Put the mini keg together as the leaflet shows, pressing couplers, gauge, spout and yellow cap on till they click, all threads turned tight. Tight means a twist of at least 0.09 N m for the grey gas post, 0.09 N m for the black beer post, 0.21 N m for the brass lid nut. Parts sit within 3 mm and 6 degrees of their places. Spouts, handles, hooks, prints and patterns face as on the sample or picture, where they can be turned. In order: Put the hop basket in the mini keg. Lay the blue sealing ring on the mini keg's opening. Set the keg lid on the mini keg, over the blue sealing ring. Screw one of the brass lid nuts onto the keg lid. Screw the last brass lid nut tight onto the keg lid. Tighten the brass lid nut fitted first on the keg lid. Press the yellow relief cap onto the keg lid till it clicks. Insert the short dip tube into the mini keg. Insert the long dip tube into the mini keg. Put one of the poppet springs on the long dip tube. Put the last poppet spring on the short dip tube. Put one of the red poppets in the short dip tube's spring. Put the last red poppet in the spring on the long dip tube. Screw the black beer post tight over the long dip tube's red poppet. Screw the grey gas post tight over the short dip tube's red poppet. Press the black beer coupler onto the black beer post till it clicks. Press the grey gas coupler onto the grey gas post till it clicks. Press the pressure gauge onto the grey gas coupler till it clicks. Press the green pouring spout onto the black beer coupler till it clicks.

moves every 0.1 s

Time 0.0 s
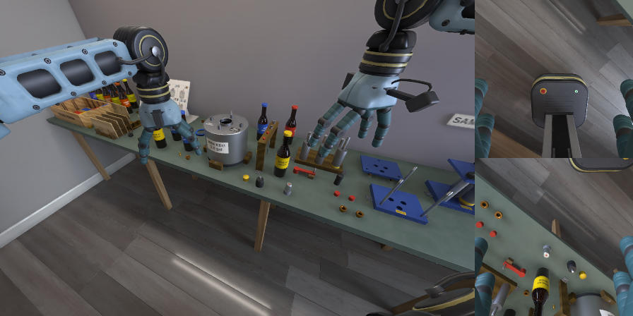C538 R561548329500600500404500473112t519434631i519566631m481566631r481434631e606506268 L462563341500600500596500527112t519566631i519434631m481434631r481566631e423522276 E485539

R499499499 L499500499
E510504
E531513
L499499498 E553522
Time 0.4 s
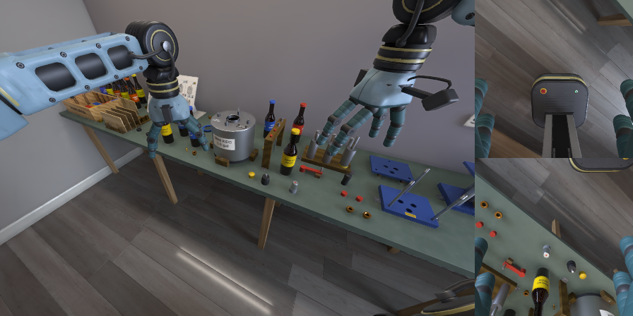C540 R568547325500600500402500480112t519434631i519566631m481566631r481434631e608505261 L470563345500600500598500520112t519566631i519434631m481434631r481566631e427521282 E489540

E561526
E547520
hold
hold
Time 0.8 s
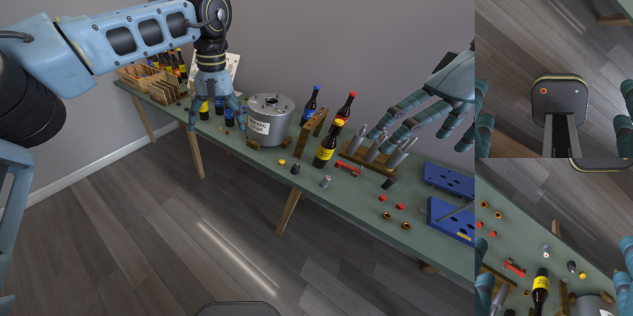C545 R584546312500600500400500499112t519434631i519566631m481566631r481434631e611504242 L492561350500600500600500501112t519566631i519434631m481434631r481566631e437520297 E500545

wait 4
R499500498
L499500499
Re501497501 Le499498501
R499500499e502493501 Le498495502
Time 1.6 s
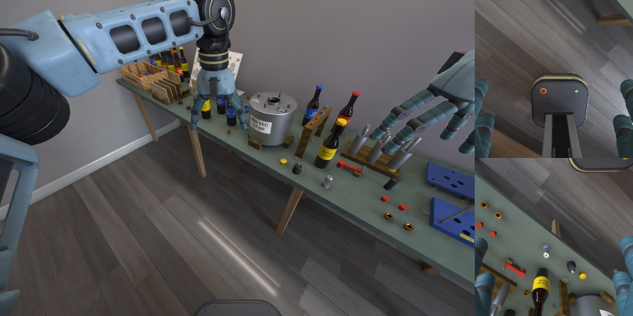C545 R585546312500600500400500500112t519434631i519566631m481566631r481434631e611504241 L492561350500600500600500500112t519566631i519434631m481434631r481566631e438520298 E500545

Re504489501 L499500499e497491503
Re505487501 Le496489503
Re505485501 Le495487503
Re506483502 Le495486504
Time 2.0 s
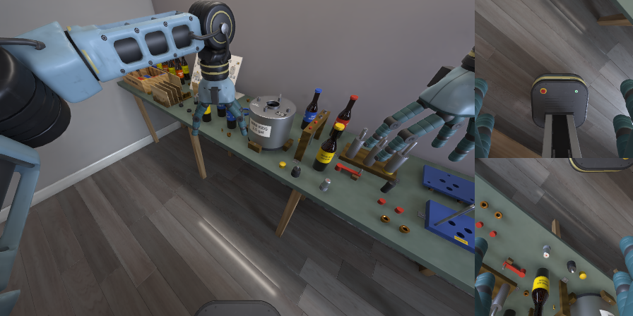C545 R585552312500600500400500500112t519434631i519566631m481566631r481434631e613505241 L492567350500600500600500500112t519566631i519434631m481434631r481566631e436522298 E500545

Re506482502 Le495484504
Re506481502 Le495484504
Re505481502 Le496484504
Re505481503 Le497485504
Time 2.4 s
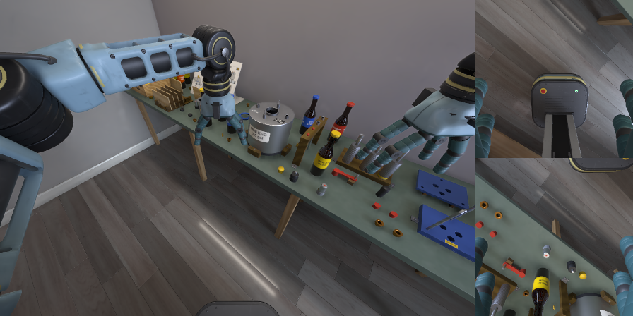C545 R585559312500600500400500500112t519434631i519566631m481566631r481434631e615507241 L492575350500600500600500500112t519566631i519434631m481434631r481566631e435524300 E500545

Re504483503 Le497486503
Re503485503 Le498488503
R499498498e502488503 Le499490502
Re502491502 L499498499
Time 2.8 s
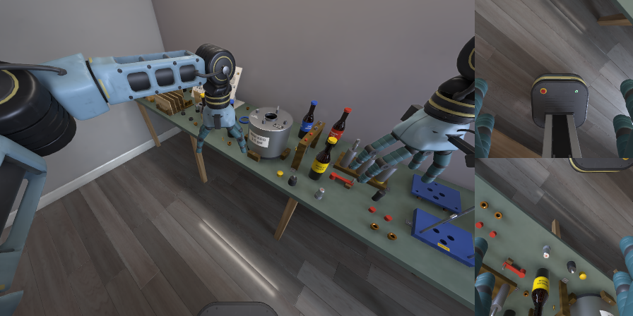C545 R585567312500600500400500500112t519434631i519566631m481566631r481434631e616509242 L492583350500600500600500500112t519566631i519434631m481434631r481566631e434527300 E500545

hold
hold
R499499499
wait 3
R500499498
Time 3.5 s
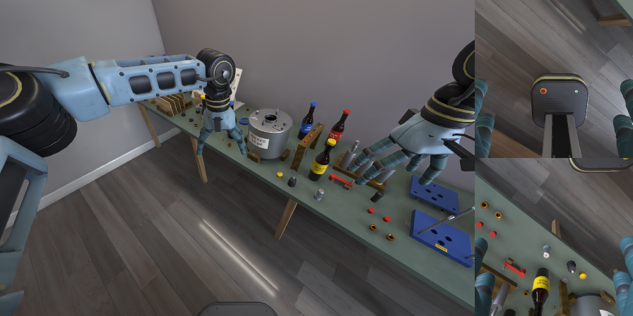C545 R585569312500600500400500500112t519434631i519566631m481566631r481434631e617510242 L492584350500600500600500500112t519566631i519434631m481434631r481566631e434527301 E500545

R503498498501502501500
R507497498502504503500
R512496497503506505500 L499500498
R515496496504507507500
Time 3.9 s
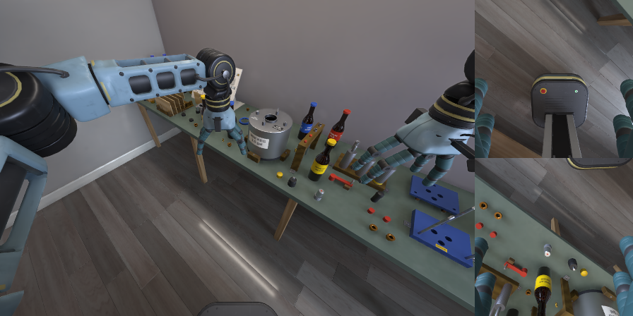C545 R587568311497600502400497504112t519434631i519566631m481566631r481434631e619512240 L492584350500600500600500500112t519566631i519434631m481434631r481566631e434527301 E500545

R517497496504508509500
R517499496505509511500 L499499499
R516501497505509513500e517532484
R512504498505508515500e518538487
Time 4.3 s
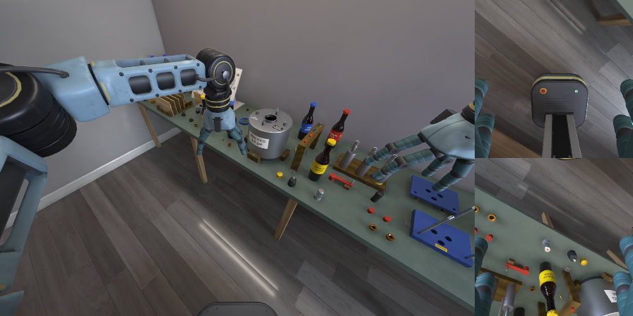C545 R593568311485598508402484513112t519434631i519566631m481566631r481434631e624521233 L492584350500600500600500500112t519566631i519434631m481434631r481566631e433527301 E500545

R506507500504505516500e518543493
R498509503503503517500e516545501
R490511507503500516500e514547510
R481511511502497515500e512547519
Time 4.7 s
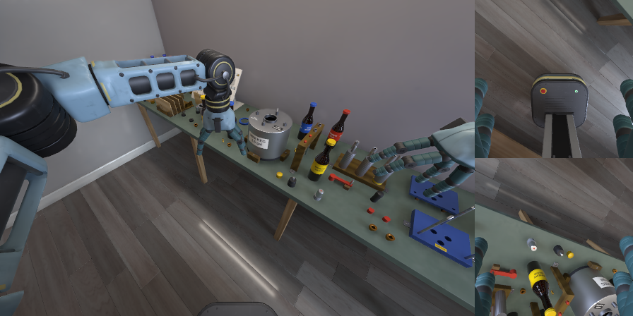C545 R594570312468594513408466517112t519434631i519566631m481566631r481434631e629536232 L492584350500600500600500500112t519566631i519434631m481434631r481566631e433528301 E500545

R472511515501493514500e510545529
R464510517500491512500e506537537
R459509518498490508500e501530544
R456507517497489504500e497518547 Le501500500
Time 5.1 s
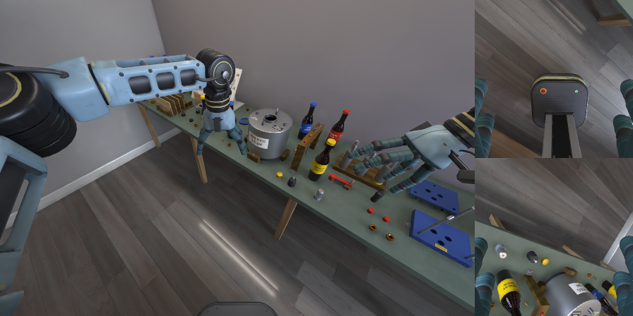C545 R582574318451587510414450509112t519434631i519566631m481566631r481434631e631549242 L492584350500600500600500500112t519566631i519434631m481434631r481566631e433527301 E500545

R455506516496489500500e493507549 Le501500500
R457504514496489495500e489495547
R462502512497490490500e486483544
R470501510498491486500e484475541
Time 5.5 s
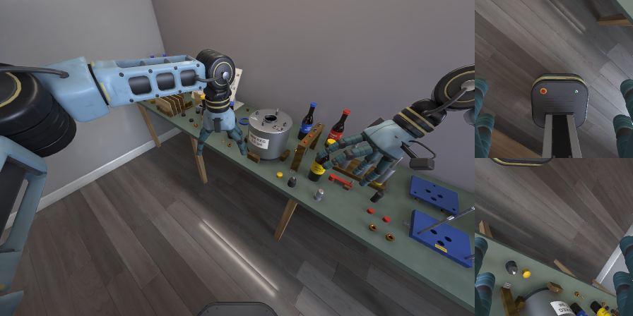C545 R568577323453588499412453500112t519434631i519566631m481566631r481434631e629550259 L492585350500600500600500500112t519566631i519434631m481434631r481566631e433527300 E500545

R478499509499494484500e484469532
R487498509500496482500e483465526
R495496508501499481500e483464520
R501494507501501481500e483463514
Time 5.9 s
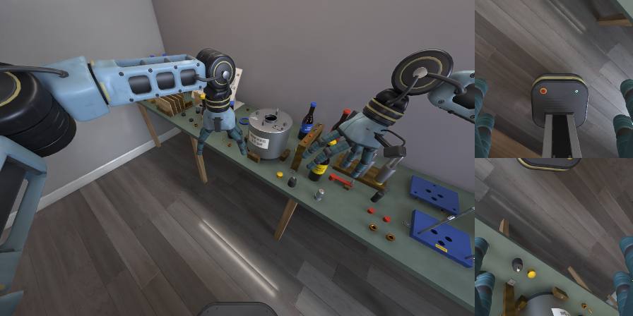C545 R563577326469595495405469494112t519434631i519566631m481566631r481434631e623538268 L492584350500600500600500500112t519566631i519434631m481434631r481566631e434527300 E500545

R506493506502502482500e484465509
R510492506502503483500e485468505
R512491505503504485500e487473502
R511492504502504488500e489478501
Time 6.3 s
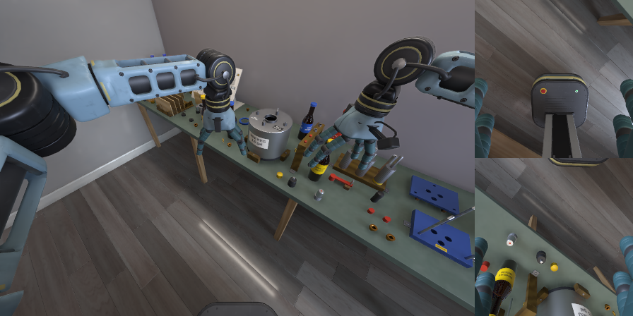C545 R567574329492600498400492497112t519434631i519566631m481566631r481434631e619528270 L492584350500600500600500500112t519566631i519434631m481434631r481566631e434527300 E500545

R508493502502503491500e492483500
R505495500e495489499
hold
R500499499
